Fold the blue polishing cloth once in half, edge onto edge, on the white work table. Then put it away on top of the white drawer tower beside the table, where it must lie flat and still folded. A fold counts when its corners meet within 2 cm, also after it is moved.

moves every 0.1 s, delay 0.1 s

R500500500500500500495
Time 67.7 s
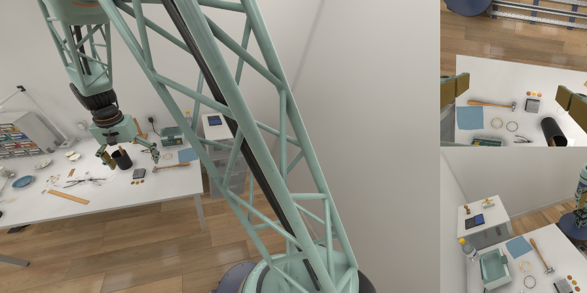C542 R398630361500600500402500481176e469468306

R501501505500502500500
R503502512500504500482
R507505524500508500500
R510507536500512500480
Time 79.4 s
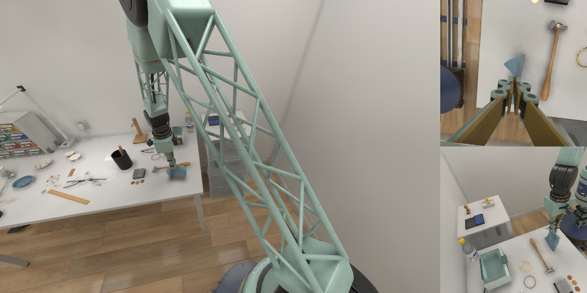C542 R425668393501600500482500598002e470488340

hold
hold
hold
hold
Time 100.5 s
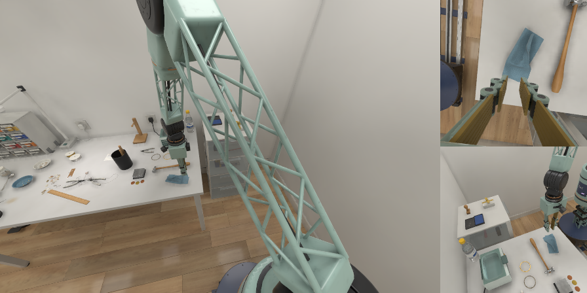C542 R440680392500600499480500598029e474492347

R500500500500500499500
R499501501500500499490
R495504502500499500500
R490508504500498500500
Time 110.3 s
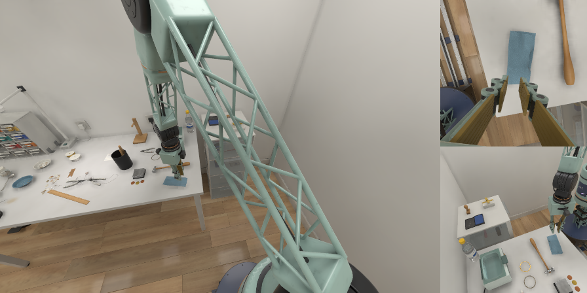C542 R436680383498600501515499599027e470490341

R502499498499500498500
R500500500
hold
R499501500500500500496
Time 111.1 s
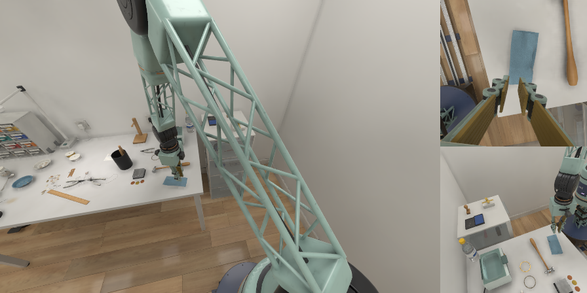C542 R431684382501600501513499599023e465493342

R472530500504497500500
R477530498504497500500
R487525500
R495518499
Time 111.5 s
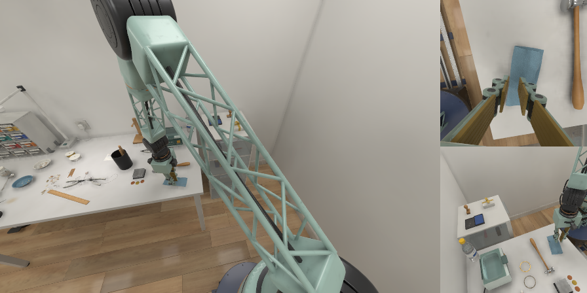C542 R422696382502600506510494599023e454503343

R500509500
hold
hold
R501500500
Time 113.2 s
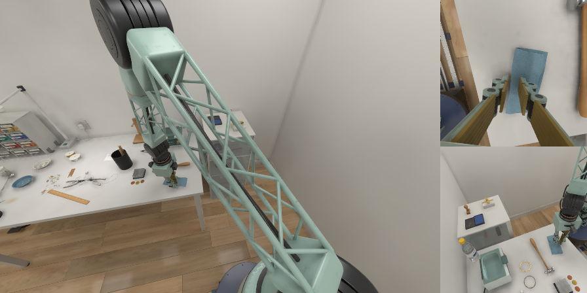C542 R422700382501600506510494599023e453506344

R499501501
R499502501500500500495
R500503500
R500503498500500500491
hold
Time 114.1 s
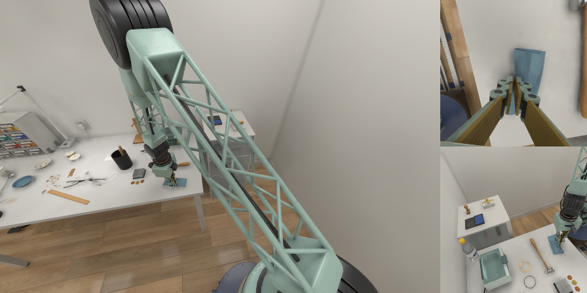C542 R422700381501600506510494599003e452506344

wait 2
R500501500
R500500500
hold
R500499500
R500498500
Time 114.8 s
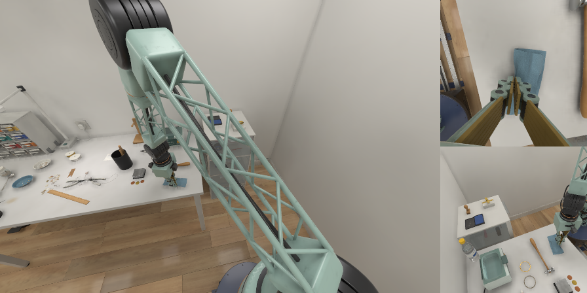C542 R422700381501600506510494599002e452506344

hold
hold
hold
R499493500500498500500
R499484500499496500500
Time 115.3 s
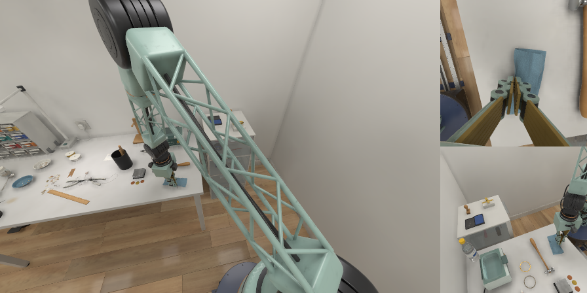C542 R422700381501600506509494599002e453505343

R500474500497493500500
R502468500496490500500
R505467503496486499500
R509470507496483499500
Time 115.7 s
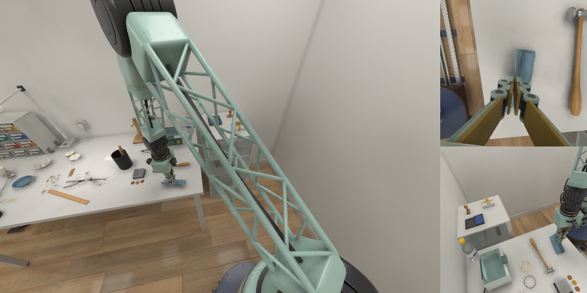C542 R422688381500600503497497600002e459496340

R515475513497477499500
R521477516498471500500
R525478519500469500500
R526480520500468499500
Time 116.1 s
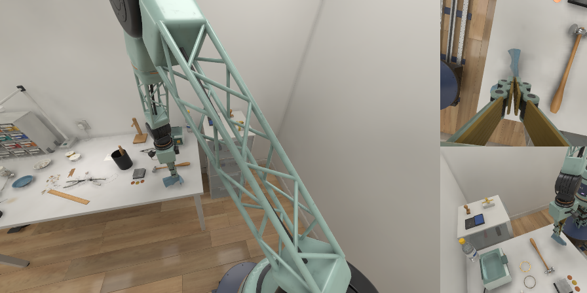C542 R429677387499600500461500592002e469489341

R526480521500467499500
R526480521500468499500
R526480521500468499500
R526479521501468499500
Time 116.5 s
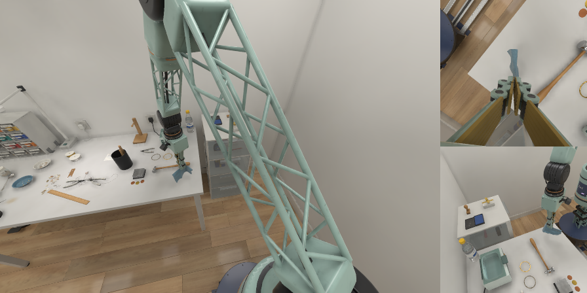C542 R440668395499600500423500563002e480484343

R526480521501467498500
R526481521500467499500
R526483522500468499500
R527486522500468499500
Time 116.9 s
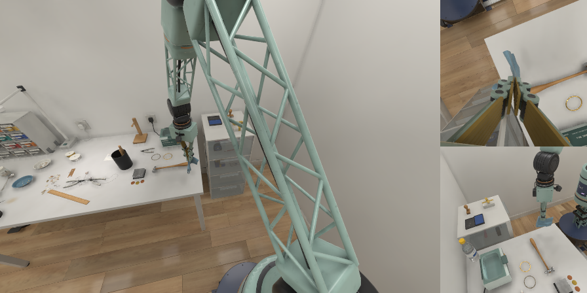C542 R452659405499600500402499519002e490480344

R527488522501468499500
R528489523501468499500
R527491522501468499500
R527493522501468499500
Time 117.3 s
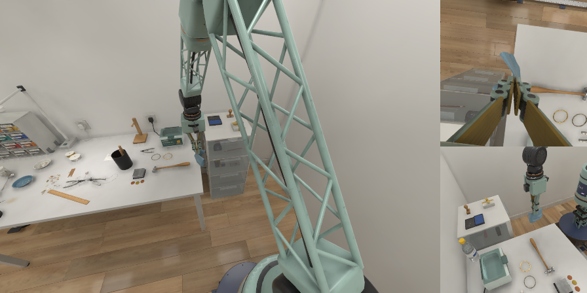C542 R463654414499600500404499472002e498479347

R528495522501468499500
R528497522500468499500
R528500523500468499500
R528500524501468499500
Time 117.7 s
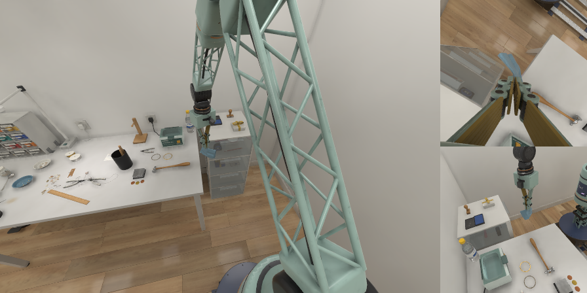C542 R475652424500600499428499430002e506480351

R529501523501467499500
R529502523501467499500
R529502523501468499500
R528501523501469499500
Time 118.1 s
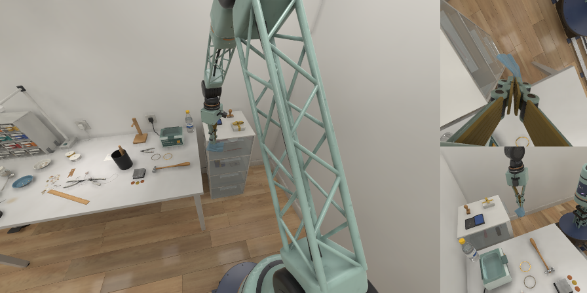C542 R488653434500600499470499405002e513483357

R527501521501471500500
R523502518501474500500
R517501514501480499500
R511500509501487499500
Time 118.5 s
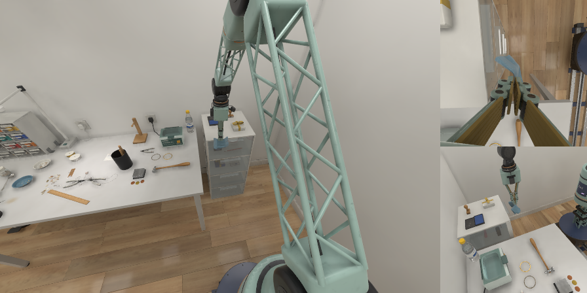C542 R498653442499600499510499401002e519486361

R506500505501494499500
hold
hold
hold
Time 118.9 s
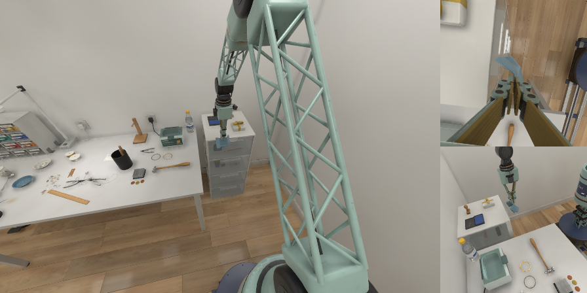C542 R501653444500600500519500402002e519486362

hold
hold
hold
hold
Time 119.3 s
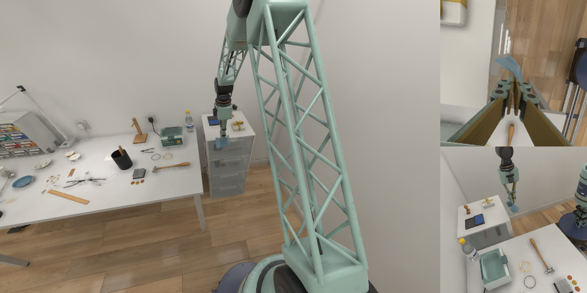C542 R501653444500600500518500402002e519486362

hold
R499503505
R498506511
R496509519
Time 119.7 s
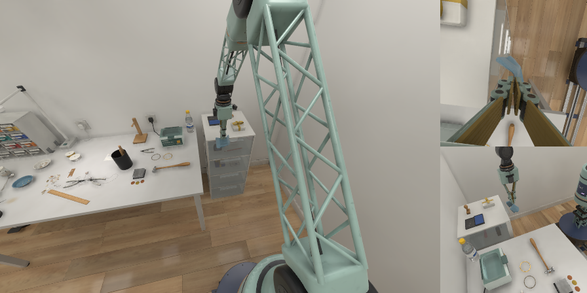C542 R500654446500600500518500402002e519488363

R495510525
R495510528
R495509529
R495507529
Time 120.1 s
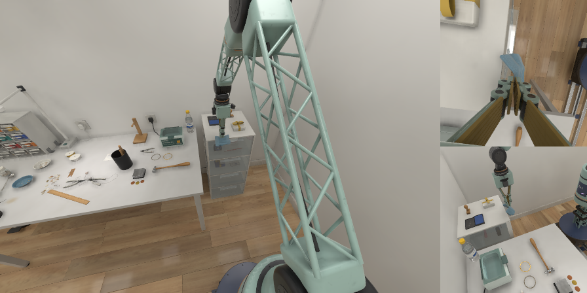C542 R498658456501600499518498402002e517497371

R494506529
R494505530
R494505530
R495506529
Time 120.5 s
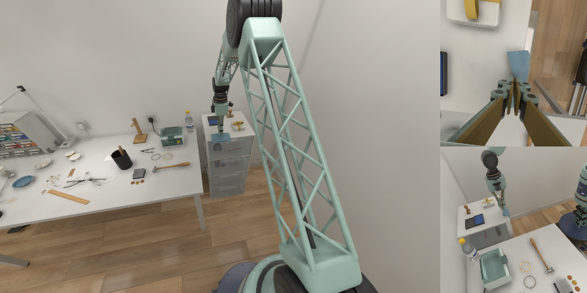C542 R496660469501600499518499402002e516506378

R495507529
R495507527
R495508526
R496507520
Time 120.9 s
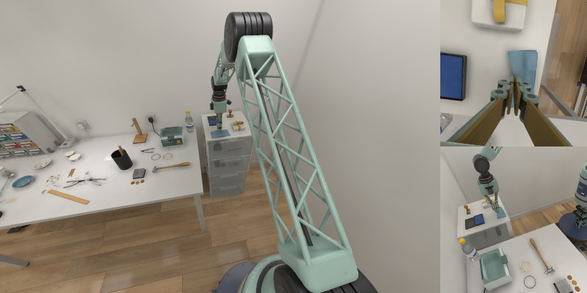C542 R494663481501600499518499402002e515517385

R497507514
R498506510
R498506508
R499505504
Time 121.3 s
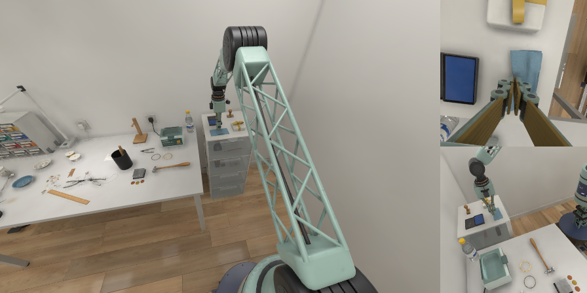C542 R493666487500600500518500402002e514522388

hold
R500499500
hold
hold
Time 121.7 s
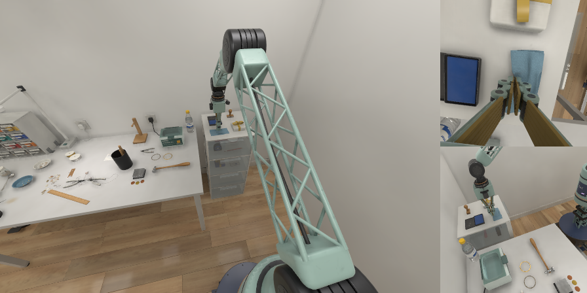C542 R493666488500600500518500402002e514522388

R500500500500500500512
R500499500500500500520
hold
R500498500500500500517
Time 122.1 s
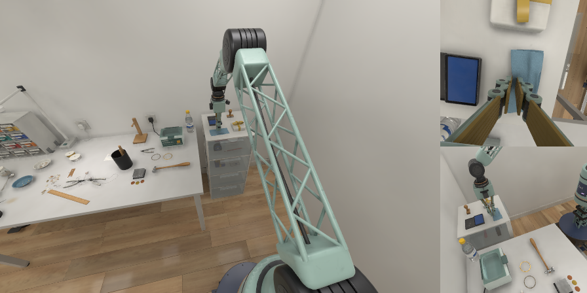C542 R493666488500600500518500402021e514522388

R500497500
R500497500
R500498500
hold
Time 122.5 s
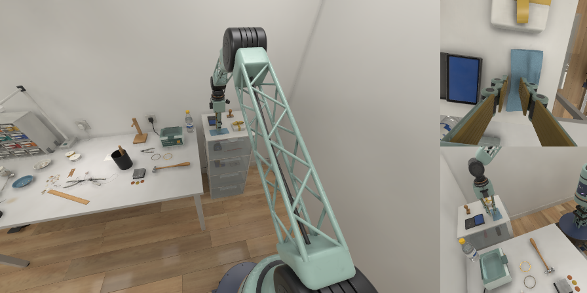C542 R493665488500600500518500402026e514521388

R500500500
hold
R500499500500500500503
R500493500
R500486499500499501509
R499474497
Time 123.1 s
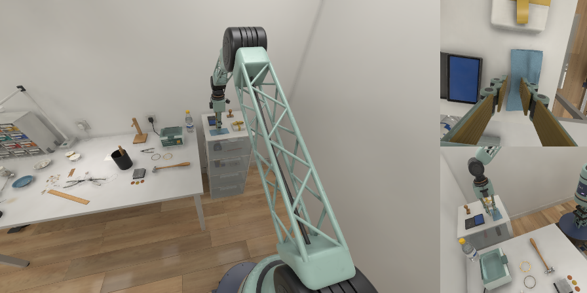C542 R493663488500600500519500402032e515519387

R497464494499500500507
R490459487
R485461482499500500505
R484463479
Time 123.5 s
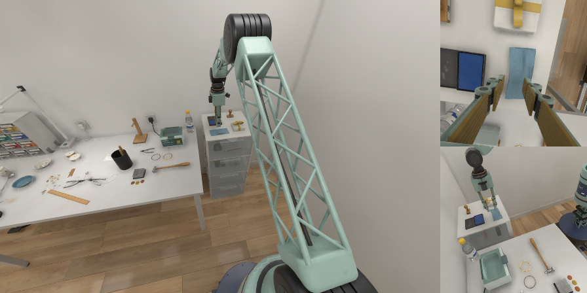C542 R490648484499600500519500402045e514509379

R486466481499500500503
R489476486
R492485491
R496493497
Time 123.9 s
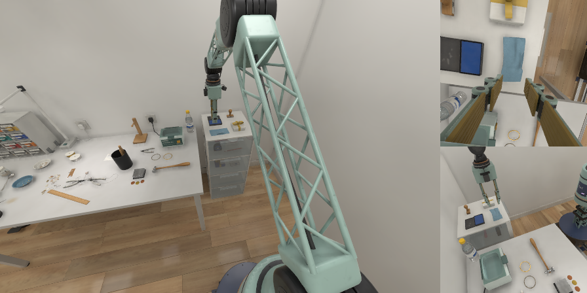C542 R484635477499600501519501402050e512500373

R499498499499500500500
hold
hold
R504506502499500500477
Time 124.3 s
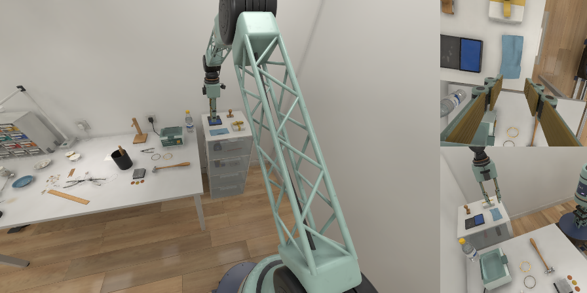C542 R484634476500600500519500402050e512500373

R507513504499500500471
R513525507499500500500
R517532508498500499466
R520538510
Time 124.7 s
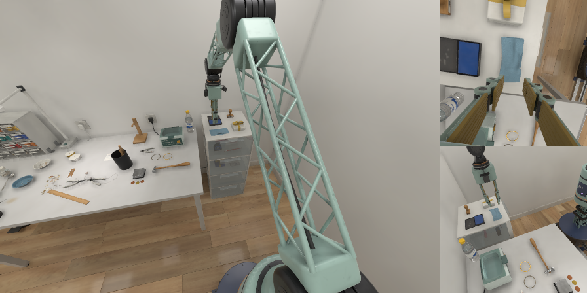C542 R488641478500600498519498402030e514506378

R519539510498500500490
R515531506499500500500
R509526504
R503520502
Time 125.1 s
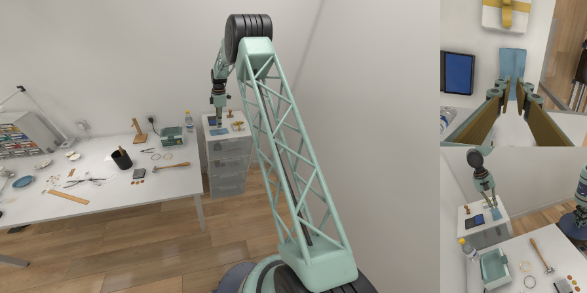C542 R495657481500600494519495402013e516516385

R501518501
R500518500
R500514499
R500508500
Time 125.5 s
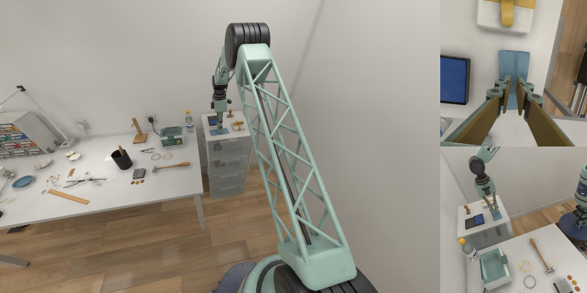C542 R495665482501600495519495402013e516519387

hold
hold
hold
hold
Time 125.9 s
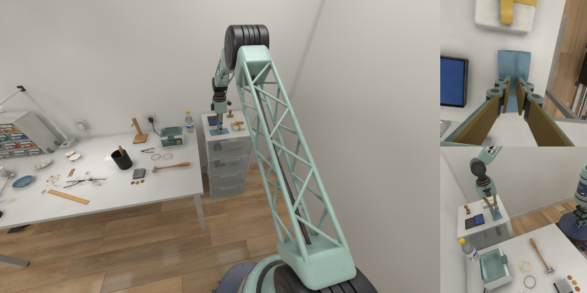C542 R495666482501600496519496402013e516519387

R500502500
R500504500
R500505500
R500504500
R500505500
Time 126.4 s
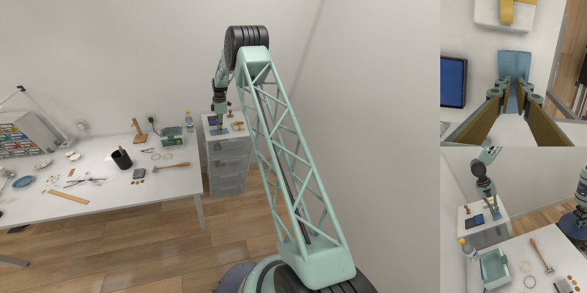C542 R495667482501600496519496402013e516520387

R500500500
hold
hold
hold
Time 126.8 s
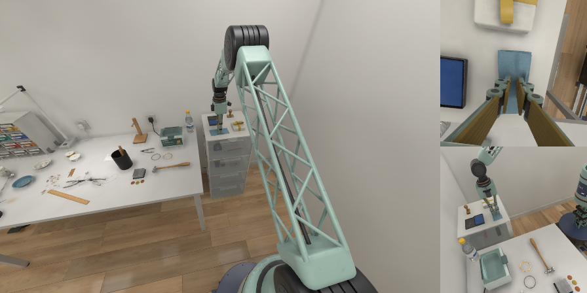C542 R495667482501600496519496402013e516520387

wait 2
R501500497500500500513
R501499494500500500527
R501499492
R501499492500500500540
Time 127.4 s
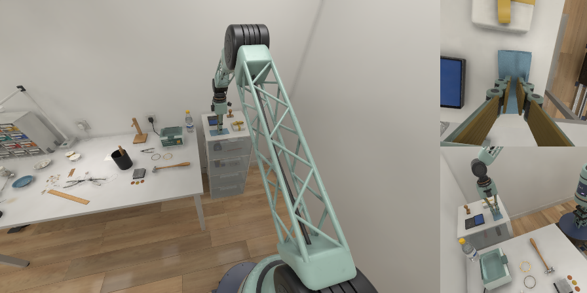C542 R496667480501600496519496402020e516518386

R502499492
R502500493
R501500495
hold
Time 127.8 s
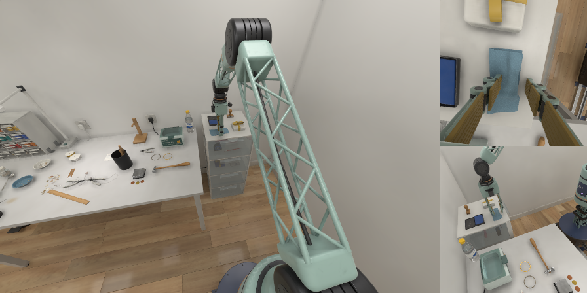C542 R496666477501600496519496402054e516515385

R500496500
R500489501
R500475501
R499463502
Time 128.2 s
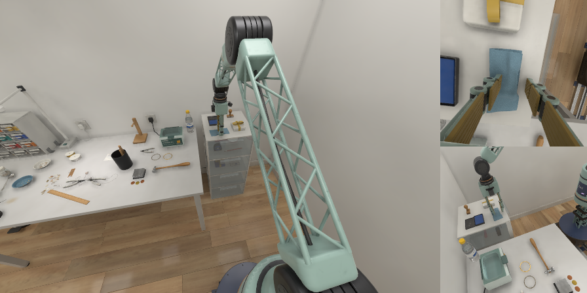C542 R496663477501600496519496402054e516513383

R499451502
R499449503
R500455502
R500467502
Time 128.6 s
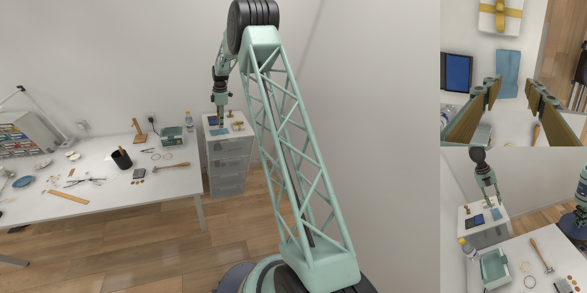C542 R496643478500600497519497402055e518504377

R500484501
hold
hold
R500501500
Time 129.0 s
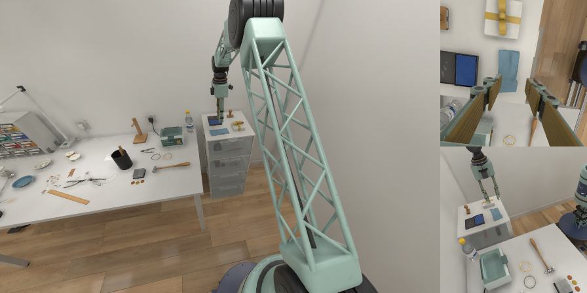C542 R496637478501600496519496402055e518503376

hold
hold
hold
hold
